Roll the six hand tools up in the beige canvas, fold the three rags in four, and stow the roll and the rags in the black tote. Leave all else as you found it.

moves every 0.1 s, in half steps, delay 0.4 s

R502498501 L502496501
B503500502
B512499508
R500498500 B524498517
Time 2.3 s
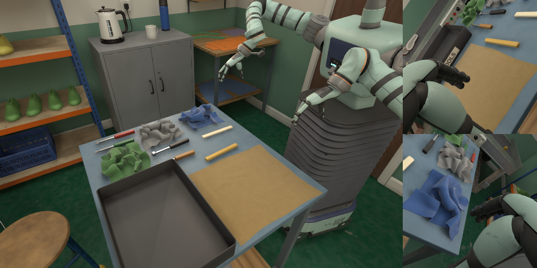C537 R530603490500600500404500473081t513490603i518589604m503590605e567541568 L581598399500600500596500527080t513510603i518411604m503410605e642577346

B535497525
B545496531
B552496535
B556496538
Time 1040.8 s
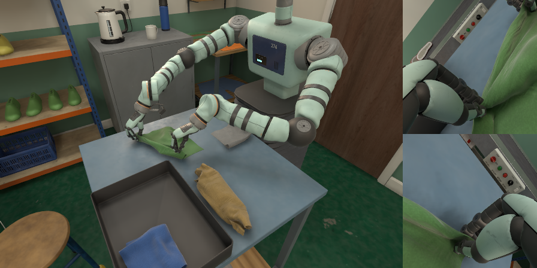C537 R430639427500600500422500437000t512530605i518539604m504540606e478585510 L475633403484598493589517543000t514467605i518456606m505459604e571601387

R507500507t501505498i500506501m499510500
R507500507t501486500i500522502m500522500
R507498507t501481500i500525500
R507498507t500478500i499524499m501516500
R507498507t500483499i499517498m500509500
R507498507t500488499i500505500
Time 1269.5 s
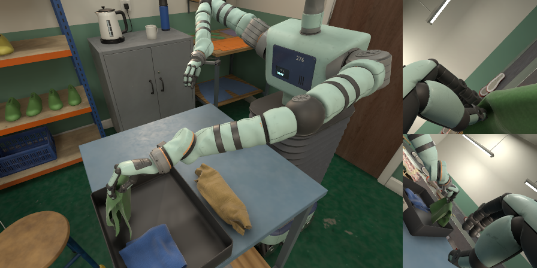C537 R485591449480581445473441424030t513518604i517561605m503561605e505537557 L445605333443574464563567539000t514472604i518460605m503460605e556569360

hold
hold
hold
hold
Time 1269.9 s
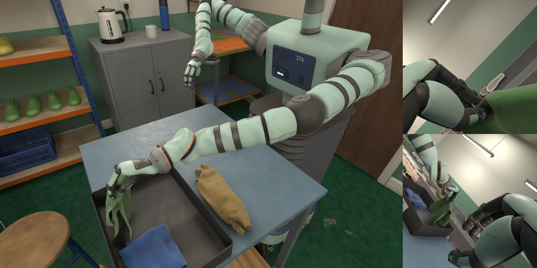C537 R485592449480581445473441424030t513518604i517561605m503561605e505537557 L445605333444574464563567539000t514472604i518460605m503460605e556569360

L503496499
L494494501498500503500
L487492506497500505500
L484492507497500505500
L486492508496500507500
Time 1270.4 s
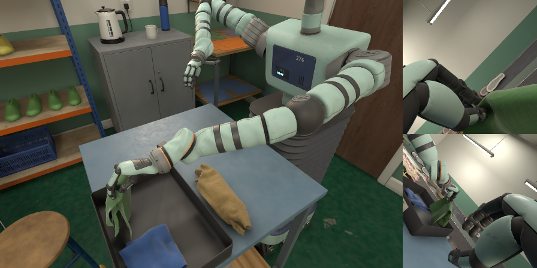C537 R485592449480581445473441424030t513518604i517561605m503561605e505537557 L445605333444574464563567539000t514472604i518460605m503460605e556569360

L496496510
L511500509502500501500
L524502508504500498500
L533506511503500495500
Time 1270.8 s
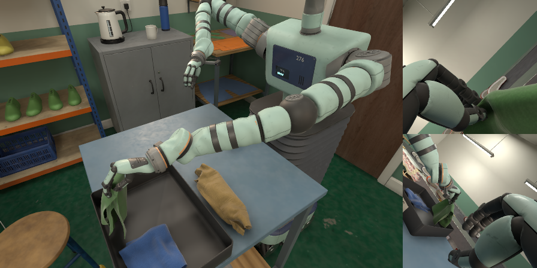C537 R485592449480581445473441424030t513518604i517561605m503561605e505537557 L441605333442572463561569538000t514472604i518460605m503460605e554570364

L538506512504500493500e524484465
L538506514505500492500
L537506516505500492500
L537508516505500492500
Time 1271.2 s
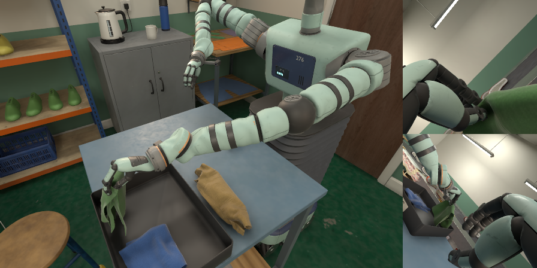C537 R485592449480581444473441424030t513518604i517561605m503561605e505537557 L442605335441572463561570538000t514472604i518460605m503460605e554571363

L535510515505500492500
L532510513506500490500
L530512512506500490500
L529512514506500490500e511488490
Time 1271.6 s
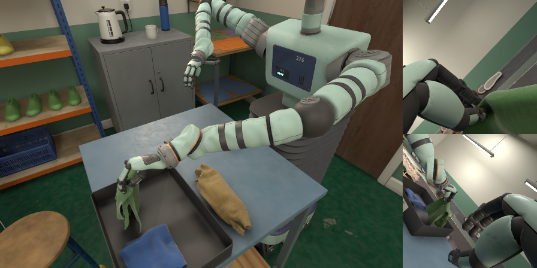C537 R485591449480581444473441424030t513518604i517561605m503561605e505537557 L450608339445576465564565540000t514472604i518460605m503460605e560568355

L528516512506502490500
L524518510508500491500
L518520509508500491500
L514522504506500490500
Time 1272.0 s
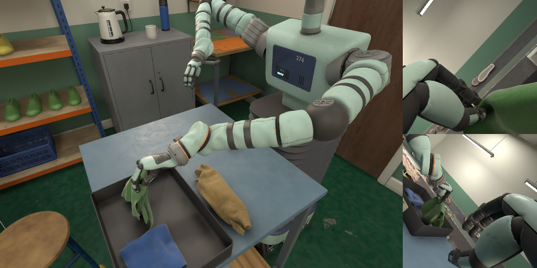C537 R485591449480581445473441424030t513518604i517561605m503561605e505537557 L457611342451581469569558543000t514472604i518460605m503460605e565566351

L511524505506500490500
L510524504505500492500
L508522503504500493500
L506516501504500493500
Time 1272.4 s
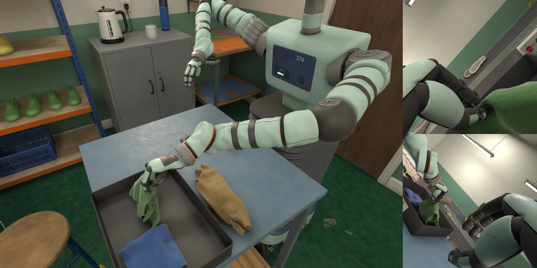C537 R485591449480581445473441424030t513518604i517561605m503561605e505537557 L462616344457586473573551546000t514472604i518460605m503460605e566565349

L504508500
hold
hold
hold
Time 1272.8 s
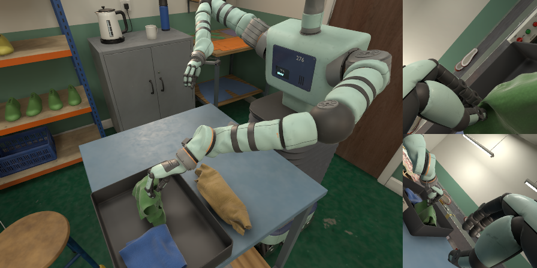C537 R485592449480581445473441424030t513518604i517561605m503561605e505537557 L463622345463590477576544547000t514472604i518460605m503460605e566567349

hold
hold
L503496499
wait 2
L502490497498500503500
L499480494497500505500
L494474494496500507500e495490504
L493468493495500508500
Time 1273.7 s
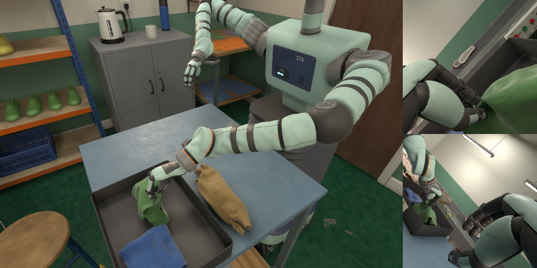C537 R485591449480581445473441424030t513518604i517561605m503561605e505537557 L464623345464591478577542548000t514472604i518460605m503460605e566567350

L490464494494500510500
L489466491494500510500
L486472489494500510500
L482476487494500510500
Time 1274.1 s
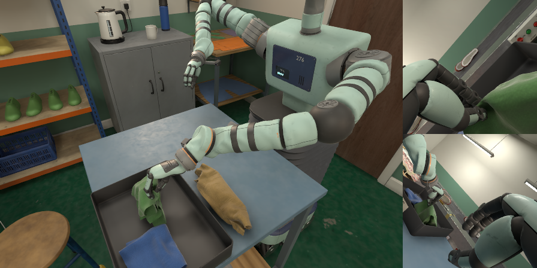C537 R485591449480581445473441424030t513518604i517561605m503561605e505537557 L463620344461589476576546547000t514472604i518460605m503460605e566566349

L479480485494500510500
L478482482493500512500
L478486482495500511500
L476488482495500511500
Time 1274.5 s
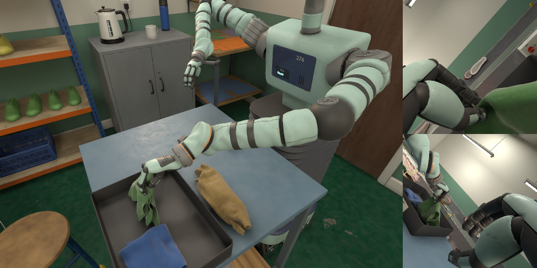C537 R485591449480581445473441424030t513518604i517561605m503561605e505536557 L459613342455585472572553544000t514472604i518460605m503460605e565565350

L477490483495500508500
L479494485496498507500
L479498485496498507500
L481498486496500507500
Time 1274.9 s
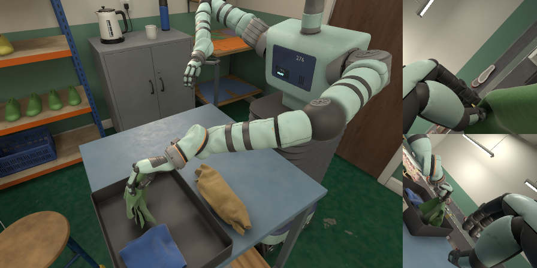C537 R485592449480581445473441424030t513518604i517561605m503561605e505536557 L453610338449580468568560542000t514472604i518460605m503460605e563567352

L484498488497500505500
L489498491497500505500
L496496495
hold
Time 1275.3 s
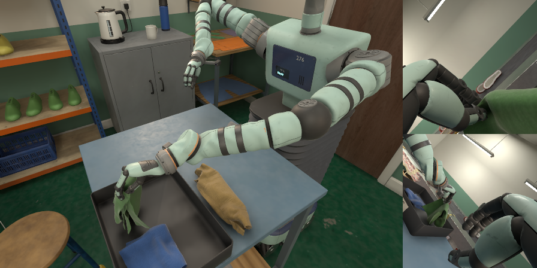C537 R485592449480581445473441424030t513518604i517561605m503561605e505536557 L447609334445576465564565540000t514472604i518460605m503460605e559571358

hold
hold
hold
hold
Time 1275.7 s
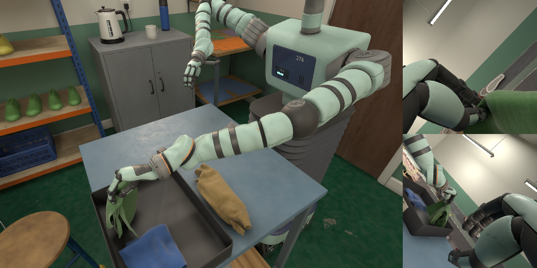C537 R485592449480581445473441424030t513518604i517561605m503561605e505537557 L444610332442573464562568538000t514472604i518460605m503460605e555573362

L507496500
hold
hold
hold
